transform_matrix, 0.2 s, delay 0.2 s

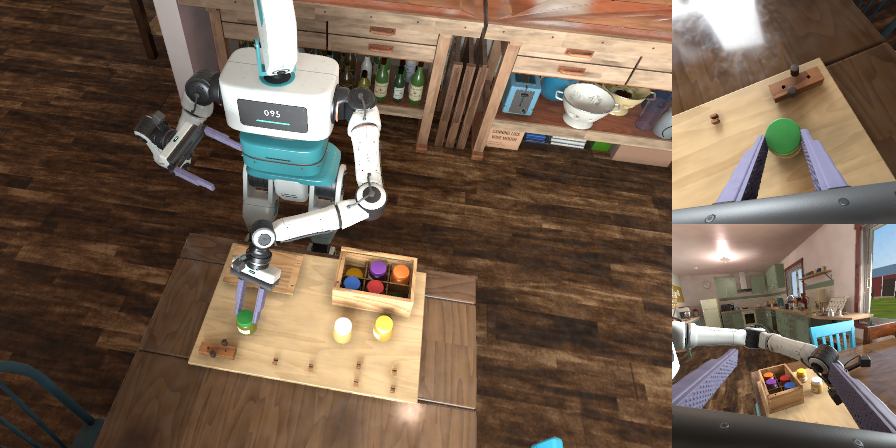R 336 -89 376, 31 95 -7, 92 -31 -25, 128. L 609 19 75, 48 -13 -87, -26 -97 0, 47. Base. Camera 1217 353 1325, -61 -9 -79, -17 98 2
right matrix: 0.256 0.917 0.306 0.336 -0.012 -0.313 0.950 -0.089 0.967 -0.246 -0.069 0.376; gripper: 0.128
left matrix: 0.837 -0.260 0.481 0.609 -0.224 -0.966 -0.132 0.019 0.499 0.003 -0.867 0.075; gripper: 0.047
base: 0.000 0.000 0.000

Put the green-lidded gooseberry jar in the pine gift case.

left matrix: 0.844 -0.234 0.482 0.606 -0.202 -0.972 -0.118 0.027 0.497 0.002 -0.868 0.111; gripper: 0.037
